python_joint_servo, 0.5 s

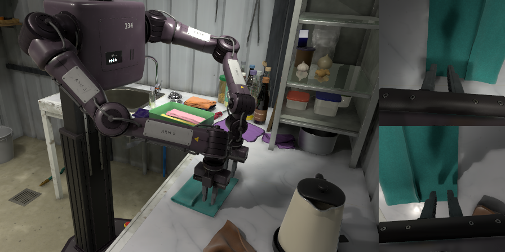R joints 46 -5 -49 45 -77 -59 17, 494 35 43, -2 -1 -100, 99 16 -2, 20. L joints 73 39 -108 83 -61 -9 52, 471 219 44, -2 -1 -100, -99 -15 2, 20. Torso joints 825. Camera 873 -668 676, -51 75 -42, 82 58 5
right.servo_j([0.796, -0.095, -0.851, 0.777, -1.345, -1.035, 0.290])
right.gripper.move(0.020)
left.servo_j([1.283, 0.685, -1.881, 1.452, -1.064, -0.149, 0.916])
left.gripper.move(0.020)
torso.move(0.825)

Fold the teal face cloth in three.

right.servo_j([0.698, -0.142, -0.617, 0.777, -1.233, -1.254, 0.053])
right.gripper.move(0.038)
left.servo_j([1.280, 0.663, -1.882, 1.412, -1.069, -0.130, 0.903])
left.gripper.move(0.038)
